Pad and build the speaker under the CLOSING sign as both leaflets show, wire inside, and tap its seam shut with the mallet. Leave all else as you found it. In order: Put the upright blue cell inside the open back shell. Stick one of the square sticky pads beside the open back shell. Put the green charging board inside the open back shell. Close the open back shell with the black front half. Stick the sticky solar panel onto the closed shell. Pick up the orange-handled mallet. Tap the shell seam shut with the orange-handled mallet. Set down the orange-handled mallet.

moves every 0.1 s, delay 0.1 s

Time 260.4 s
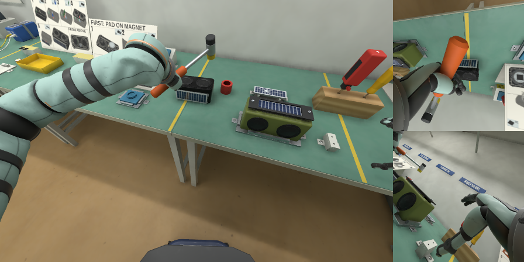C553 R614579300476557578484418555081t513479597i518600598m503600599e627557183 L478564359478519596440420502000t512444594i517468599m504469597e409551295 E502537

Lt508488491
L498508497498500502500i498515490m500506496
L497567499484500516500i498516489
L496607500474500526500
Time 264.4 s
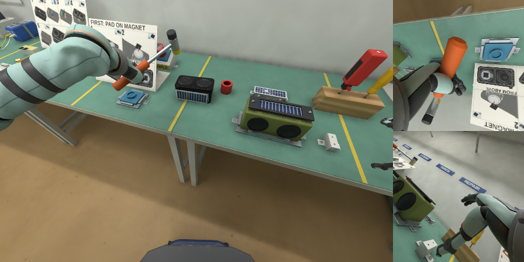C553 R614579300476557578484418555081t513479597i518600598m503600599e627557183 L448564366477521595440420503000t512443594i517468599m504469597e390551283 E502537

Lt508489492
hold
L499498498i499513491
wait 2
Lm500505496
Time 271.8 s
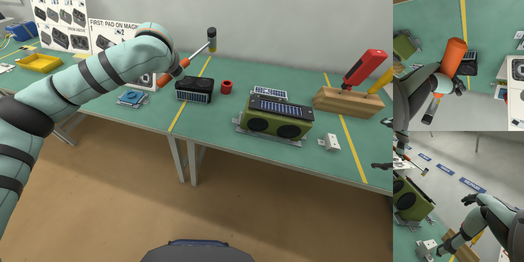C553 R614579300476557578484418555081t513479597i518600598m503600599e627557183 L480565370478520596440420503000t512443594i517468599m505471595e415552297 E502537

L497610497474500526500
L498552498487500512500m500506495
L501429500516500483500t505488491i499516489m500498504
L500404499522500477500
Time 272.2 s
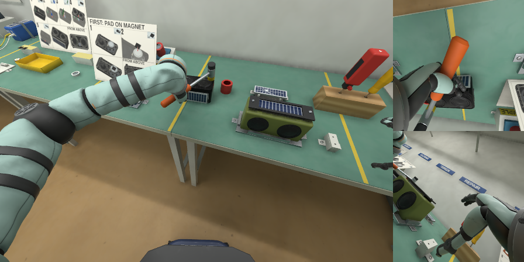C553 R614579300476558578484418555081t513479597i518600598m503600599e626557182 L479584369474531592453413516000t511443594i517468599m505471595e421558298 E502537

L498450496511500488500t507490493i499513491m500506496
L499489499t506489492i499515488m500502499
Lt507490493i499514490m500504496
Li499513491m500505496
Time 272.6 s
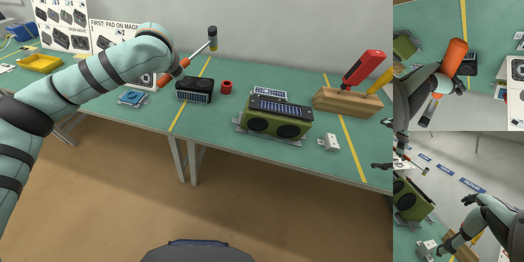C553 R614579301476557578484418555081t513479597i518600598m503600599e627557183 L480564370478520595440420503000t511443593i517469599m505469598e415551298 E502537

L499497498i499512492
Li499513491
L492497499
L483498503
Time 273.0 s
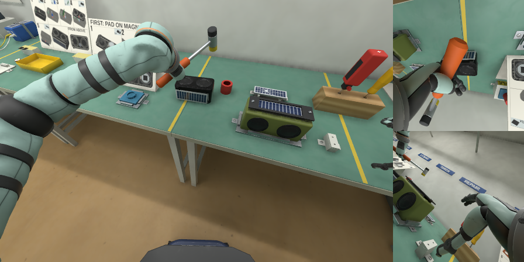C553 R614579300476557578484418555081t513479597i518600598m503600599e627557183 L479564370478520595440420503000t512443594i517468599m505470596e415551297 E502537

L473498506500500499500
L465497507499500500500
L462497508t507490493
L461497508
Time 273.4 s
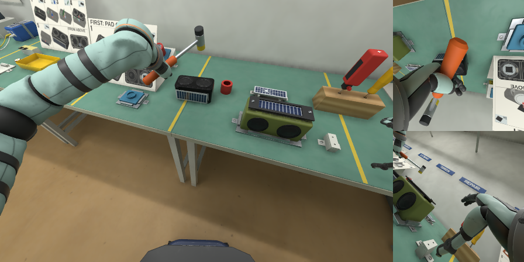C553 R614579300476557578484418555081t513479597i518600598m503600599e627557183 L467564373478521595441419504000t512443594i517468599m505470596e408551294 E502537

L464497508500500500500
L469498506
L478498504
L487497502500499499500
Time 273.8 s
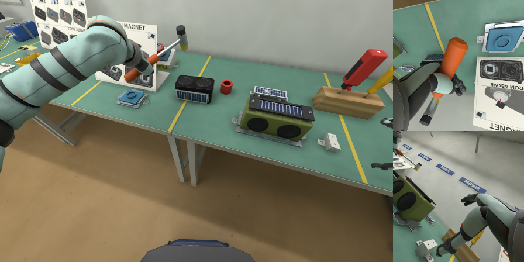C553 R614579300476557578484418555081t513479597i518600598m503600599e627557183 L452564377478521595442419505000t512443594i517468599m505470596e400551289 E502537

L494498500
L498500499500500500500
L498547498489500512500
L497610497475500527500
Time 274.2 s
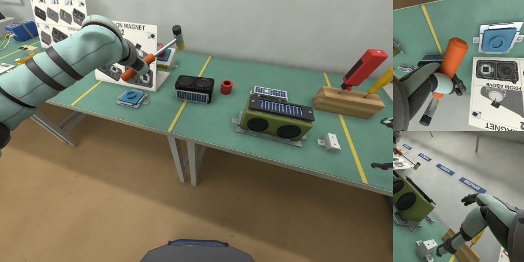C553 R614579300476557578484418555081t513479597i518600598m503600599e627557183 L450567378477523594444417507000t512443594i517468599m505470596e398551289 E502537

L499553498488500512500
L502430500515500482500t505489491i499516488m500500501
L501404498521500477500
L499449496511500488500t506491494i499513491m500507495
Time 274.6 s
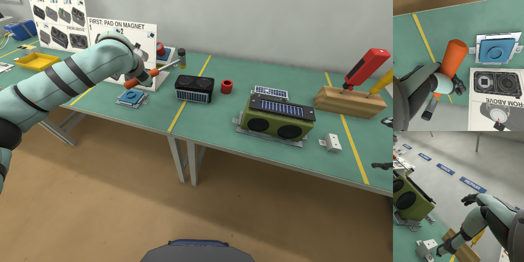C553 R614579300476558578484418555081t513479597i518600598m503600599e627557182 L450570377476525594446416509000t512443593i517468599m504469598e400553289 E502537

Lt505490493i499515489m500502499
L500500502t506490494i499513491m500505496
hold
hold
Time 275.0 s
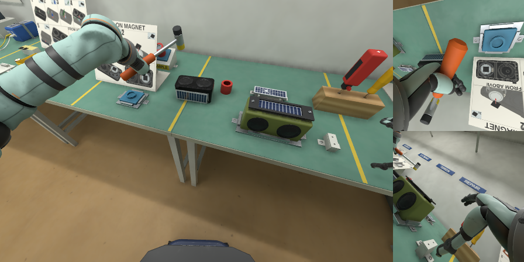C553 R614579300476557578484418555081t513479597i518600598m503600599e627557183 L450565378477522595442419505000t512443594i517468599m504470597e398550288 E502537

L493490493502496497500t507490493
L487485491502492495500
L481481490502488493500
L477477489502485492500
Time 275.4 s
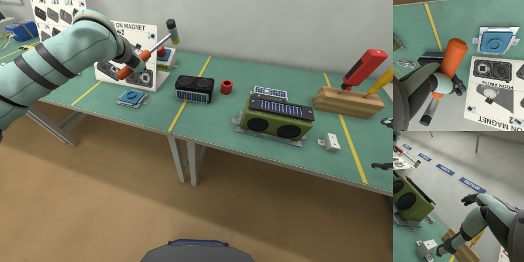C553 R614579300476557578484418555081t513479597i518600598m503600599e627557183 L446561376470522593438421499000t512443594i517468599m504470597e396549288 E502537

L475475489503484491500
L475475490503483491500
L475475490503484491500m500505496
L475476490503484491500
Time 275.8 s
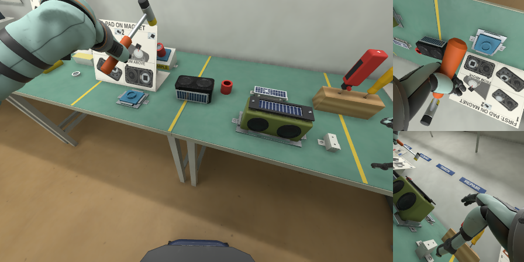C553 R614579300476557578484418555081t513479597i518600598m503600599e627557183 L435551371451523584432430480000t512443594i517468599m504470597e392544284 E502537

L476477490503484490500
L477478490504484490500
L476479490504484490500
L476479490504485490500
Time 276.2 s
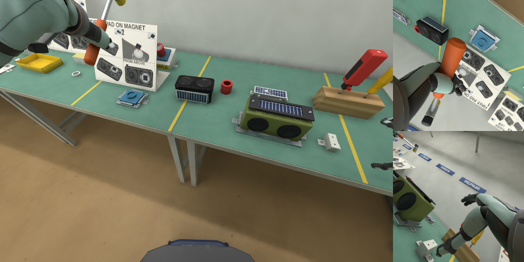C553 R614579300476557578484418555081t513479597i518600598m503600599e627557183 L423542367436528571430441460000t512443594i517468599m504470596e388539280 E502537

L477479490504485490500
L477480490504485490500
L478482490503485490500
L478482490504485490500
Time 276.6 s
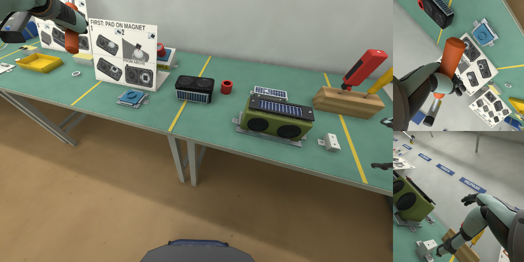C553 R614579300476557578484418555081t513479597i518600598m503600599e627557183 L413534362426536557433454442000t512443594i517468599m504470596e386535277 E502537

L478483491504485490500
L478484491504485490500
L480484491504485490500
L480485491504485490500
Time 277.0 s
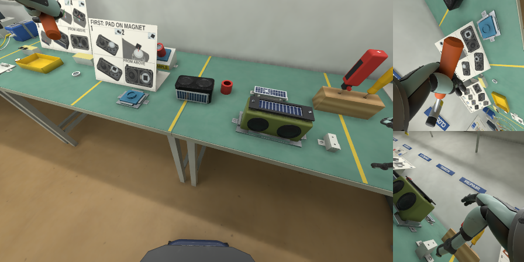C553 R614579300476557578484418555081t513479597i518600598m503600599e627557183 L403528358421546541443467425000t512443594i517468599m504471596e384532274 E502537

L480485492505486490500
L481486493505486490500
L482488493504485490500
L482488494504485490500
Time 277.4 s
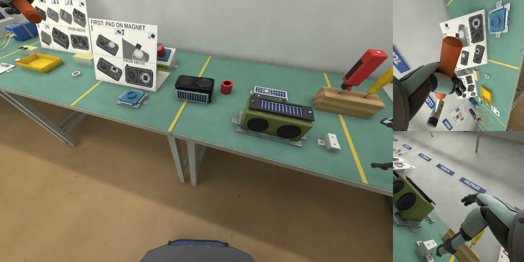C553 R614579300476557578484418555081t513479597i518600598m503600599e627557183 L394523355422557526457480412000t512443594i517468599m504471596e384529272 E502537

L482489495504486491500
L483489495504486491500
L484490496504486490500
L484491497504486490500
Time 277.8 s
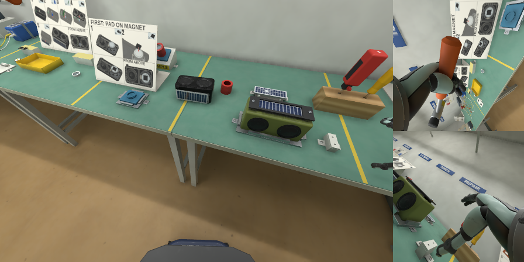C553 R614579300476557578484418555081t513479597i518600598m503600599e627557183 L386519353428568512475490404000t512443594i517468599m504471596e384526272 E502537

L485491498504485491500
L486492498504485491500t507490493
L487493499504486491500
L487494500504486491500
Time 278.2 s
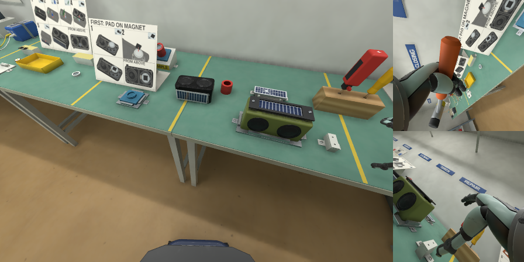C553 R614579300476557578484418555081t513479597i518600598m503600599e627557183 L380517352439579500497497400000t512443594i517468599m504471596e386524273 E502537

L487495502503486491500
L488495503503486491500
L489496504503485492500
L490496506503485492500
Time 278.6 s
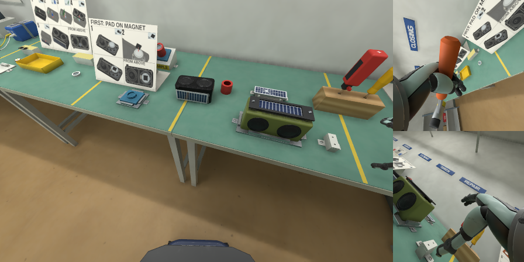C553 R614579300476557578484418555081t513479597i518600598m503600599e627557183 L375516354454588491519500402000t512443594i517468599m504471596e390522277 E502537

L492496507503487493500
L494497507502490495500
L496498505501493497500
L498498502501496499500
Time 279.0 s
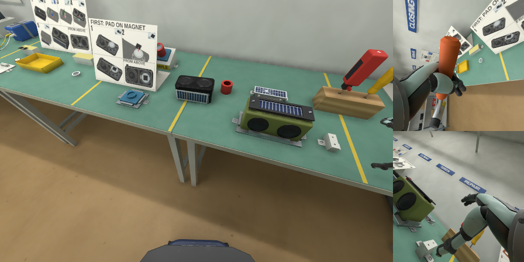C553 R614579300476557578484418555081t513479597i518600598m503600599e627557183 L371516357467593486537499407000t512443594i517468599m504471596e398518281 E502537

hold
hold
hold
L500497498500500502500
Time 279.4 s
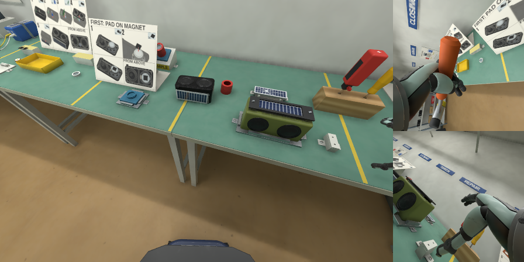C553 R614579300476557578484418555081t513479597i518600598m503600599e627557183 L371516358468594486539500408000t512443594i517468599m504471596e399517283 E502537

Lt508490493
L501498498500500502500 B504500493
B511501481
B518501468
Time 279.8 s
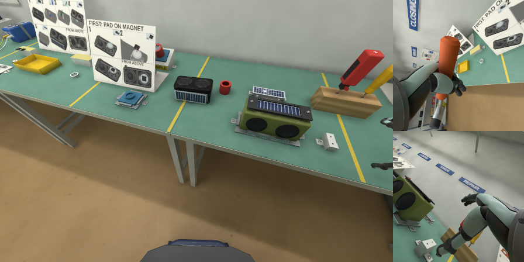C552 R614579301476557579483418555081t513479597i518600598m503600599e628557184 L371516358467594487539501408000t512444594i517468599m504471596e399517282 E502537

B524501456
B530501446
B535500438
L501496498499500501500 B538500432
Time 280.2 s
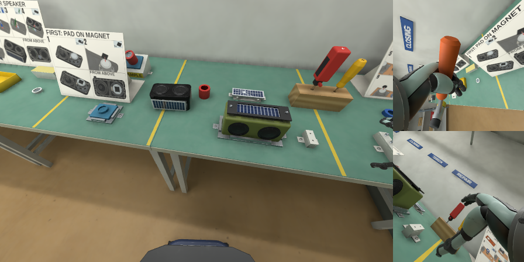C553 R614579301476557578483418555081t513479597i518600598m503600599e628557185 L371517358467594486539500408000t512444594i517468599m504471596e398517279 E502537

B540500428
B541500426
B540500428
B538500433
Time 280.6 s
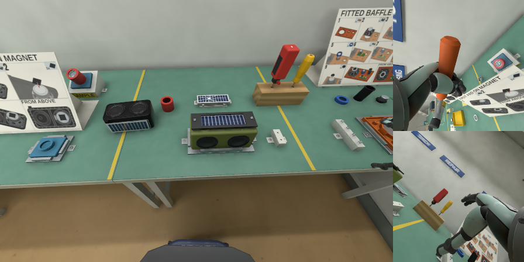C553 R614579300476558578483418555081t513479597i518600598m503600599e628557184 L371516358467593486539499408000t512444594i517468599m504471596e398516278 E502537

B534501439
B529501448
B523500458
B516500470
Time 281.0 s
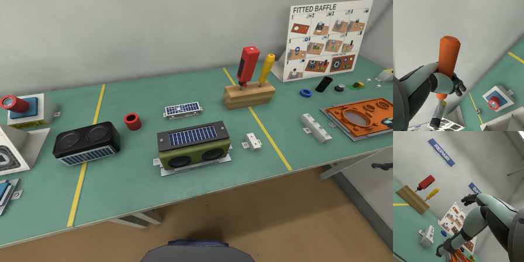C553 R614579300476558578483418555081t513479597i518600598m503600599e627557182 L371516357467593485539499408000t512444594i517468599m504471596e398516279 E502537

B509501484
hold
hold
hold
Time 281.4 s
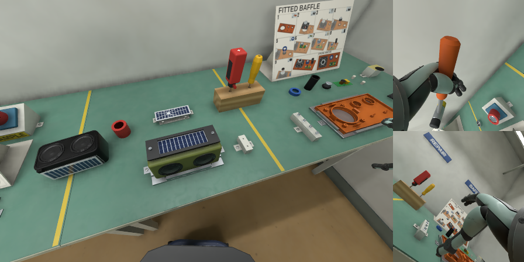C553 R614579300476557578484418555081t513479597i518600598m503600599e627557182 L371516357467593486539499408000t512444594i517468599m504471596e399516282 E502537

hold
hold
hold
hold
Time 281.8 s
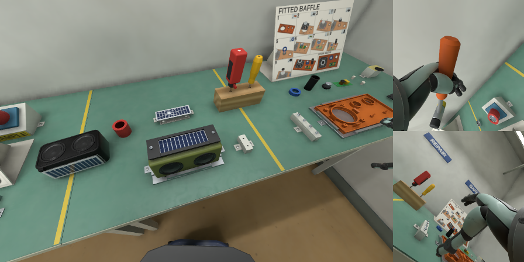C553 R614579300476557578484418555081t513479597i518600598m503600599e627557183 L371516358467593485539499408000t512444594i517468599m504471596e400516283 E502537

hold
L504508501
L509520506
L513531511500499501500
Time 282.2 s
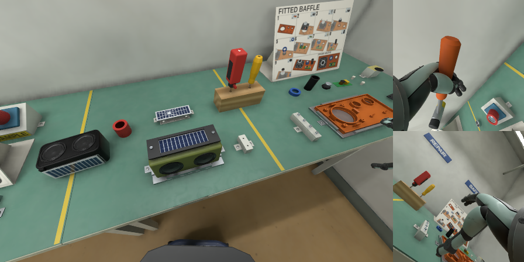C553 R614579300476557578484418555081t513479597i518600598m503600599e627557183 L372519359467593486539500408000t512444594i517468599m504471596e399518283 E502537

L516538514
L517540514500499501500
L517540513i499513491
L517540513500500501500
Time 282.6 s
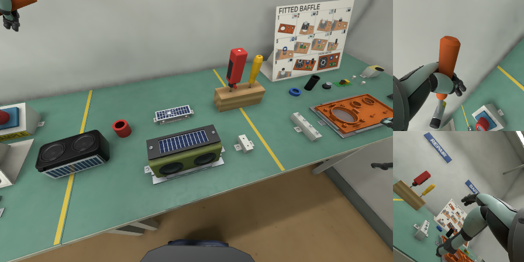C553 R614579300476557578484418555081t513479597i518600598m503600599e627557183 L379537365466593485541500409000t512444594i517468599m504471596e396528284 E502537

L517540514
L517541514500499501500
L517541514
L517540514500499501500
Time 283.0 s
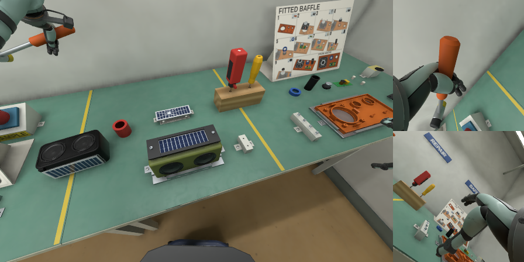C553 R614579300476557578484418555081t513479597i518600598m503600599e627557183 L386557372466593485541500409000t512444594i517468599m504471596e398537288 E502537

L517540514500499502500
L517540514t509490494e518515512
L515539513e519514511
L510536508500500501500t509490493e515515508
